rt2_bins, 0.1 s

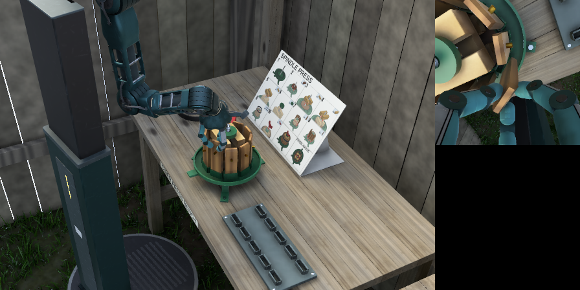R 250 -226 207, 8 3 -100, -94 -33 -8, 17, tips 0 -14 153, 15 9 154, -15 9 154. Base. Camera -620 -1279 1302, 50 60 -63, 77 -64 1

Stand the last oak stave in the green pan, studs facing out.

0 128 129 128 127 128 129 251 128 128 128 128 128 128 128 128 128 128 128 128
